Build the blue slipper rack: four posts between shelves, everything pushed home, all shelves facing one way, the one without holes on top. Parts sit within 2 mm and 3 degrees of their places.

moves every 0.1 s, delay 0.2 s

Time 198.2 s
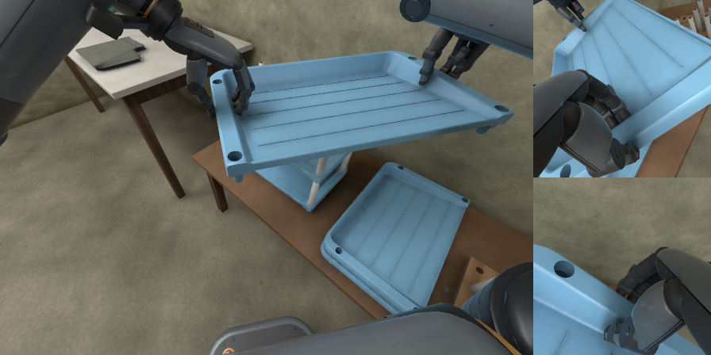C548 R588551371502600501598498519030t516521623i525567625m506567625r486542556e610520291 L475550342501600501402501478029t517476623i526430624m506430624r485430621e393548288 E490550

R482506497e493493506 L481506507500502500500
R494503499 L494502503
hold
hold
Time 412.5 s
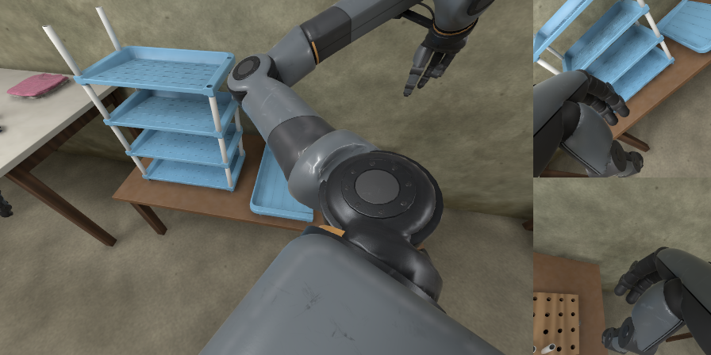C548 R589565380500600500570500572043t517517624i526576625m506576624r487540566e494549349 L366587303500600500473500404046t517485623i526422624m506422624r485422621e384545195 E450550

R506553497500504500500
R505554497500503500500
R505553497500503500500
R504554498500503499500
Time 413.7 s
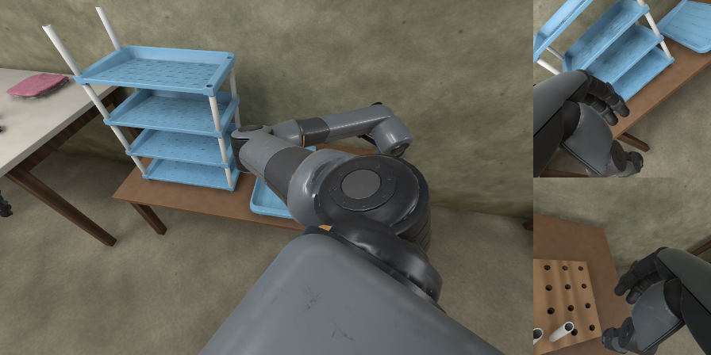C548 R595635377499600500579501561043t517517624i526576625m506576624r487540566e494579340 L366587303500600500473500404046t517485623i526422624m506422624r485422621e384545196 E450550

R500553499500502499500
R500546499
R500536499
R500521500501500500500
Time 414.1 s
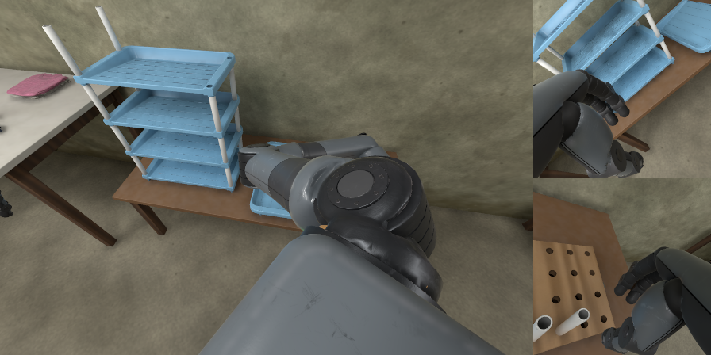C548 R595658377500600499581501559043t517517624i526576625m506576624r487540566e497587336 L366587303500600500473500404046t517485623i526422624m506422624r485422621e384545195 E450550

hold
hold
hold
hold
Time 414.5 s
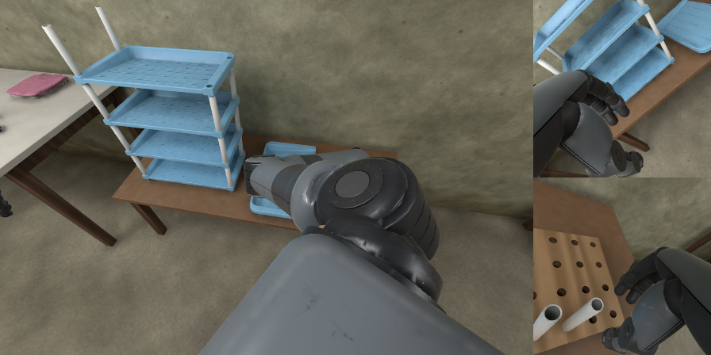C548 R595666377500600500581500559043t517517624i526576625m506576624r487540566e498590334 L366587303500600500473500404046t517485623i526422624m506422624r485422621e384545195 E450550

hold
R500500501
hold
hold
hold
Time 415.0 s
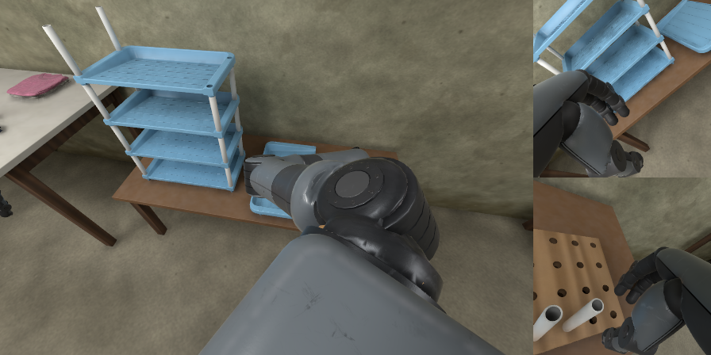C548 R595666377500600500581500559043t517517624i526576625m506576624r487540566e498590335 L366587303500600500473500404046t517485623i526422624m506422624r485422621e384545196 E450550

R500507508e504504498
R501515514e509512494
R501521514e511517490
R500525510e511518488
R500526505e511516490
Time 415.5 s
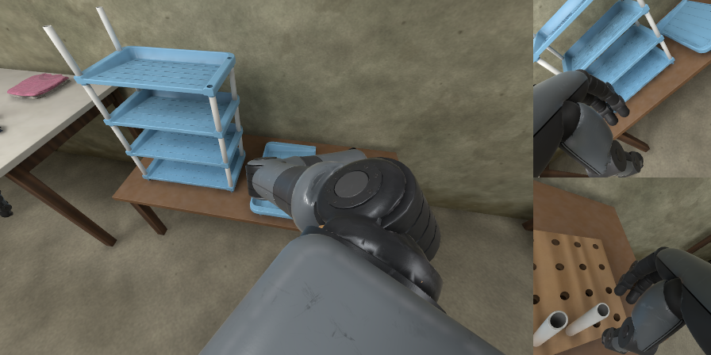C548 R595670381500600500581500559043t517517624i526576625m506576624r487540566e502594332 L366587303500600500473500404046t517485623i526422624m506422624r485422621e384545196 E450550

R500527501t500503500i500497500m500498500e510515490
R500525500t500509500i499491500m500492500e510513491
R500522500t500512500i499488500m500488500e509511491
R500513500t500512500i499488500m500488500e506507493
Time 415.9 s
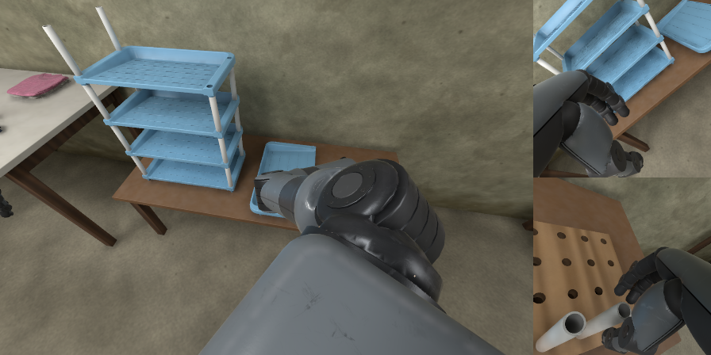C548 R595682383500600500581500559040t517518624i526574625m506575624r487540566e506600328 L366587303500600500473500404046t517485623i526422624m506422624r485422621e384545196 E450550

R500504499t500504500i499494500m500495500e502503496
Rt500503500i500496500m500496500e500503497
Rt501509497i500495498m500496498
Rt503528489i499486495m500487494r500500498
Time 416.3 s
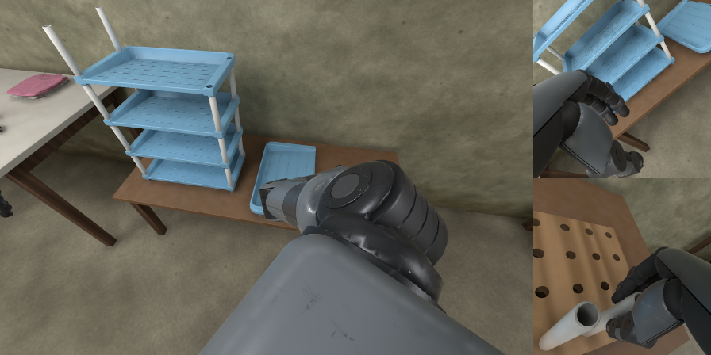C548 R595686383500600500581500559018t517529624i525563625m506564625r487540566e508603326 L366587303500600500473500404046t517485623i526422624m506422624r485422621e384545195 E450550

Rt506541479i498479491m500481490r500500497
Rt505536482i498481492m500483491
Rt505534484i498480492m500482492r500500497
Rt505531486i498482493m500483492r500500497
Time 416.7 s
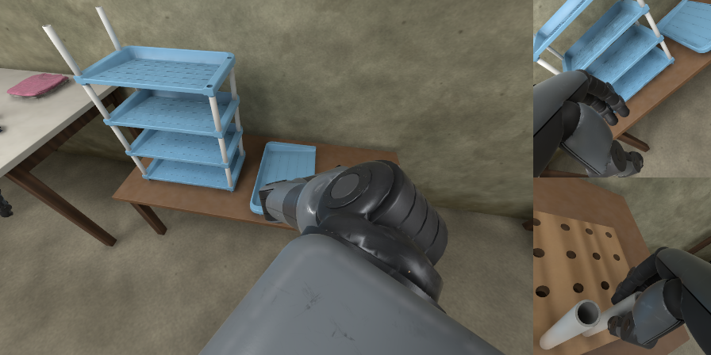C548 R595686383500600500581500559012t516533623i525561624m506562624r487540564e508603326 L366587303500600500473500404046t517485623i526422624m506422624r485422621e384545195 E450550

R500498500t504528489i499484494m500485494
R500488500t504523491i499486495m500488495r500500497
R500477500t504527489i499484494m500486493
R500464500t507541477i498476489m500478488r500501498
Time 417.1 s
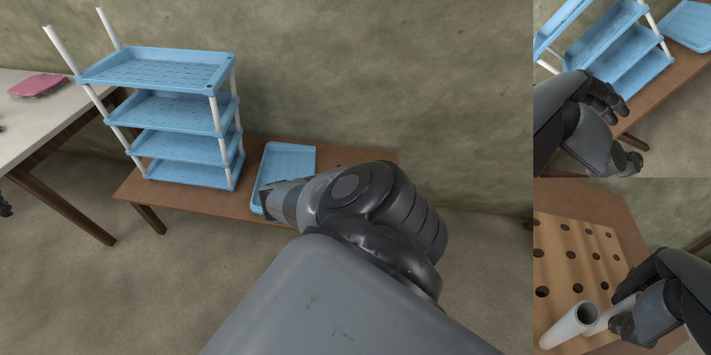C548 R595685383500600500581500559013t516532623i525561624m506562624r487540561e507602326 L366587303500600500473500404046t517485623i526422624m506422624r485422621e384545195 E450550

R500455500t508546472i498473487m500475486r500501498
R500449501t509548470i498472486m500474485
R500446500m500473485r500501498
R500444500
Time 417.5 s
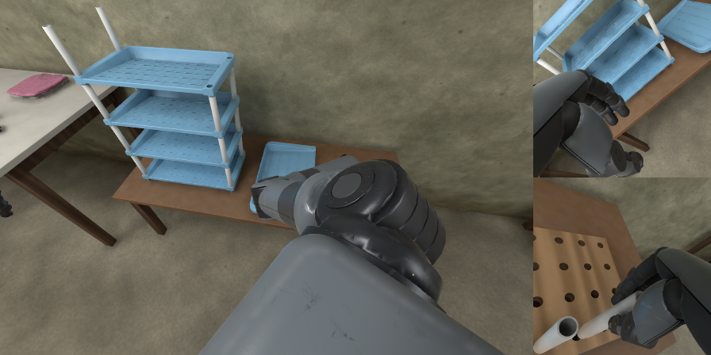C548 R595669383500600500581500559012t516533623i525560624m506562624r487541558e501598328 L366587303500600500473500404046t517485623i526422624m506422624r485422621e384545196 E450550

R500444500
R501444500500498500500e494482514
R501444501500496500500
R502444501499494500500
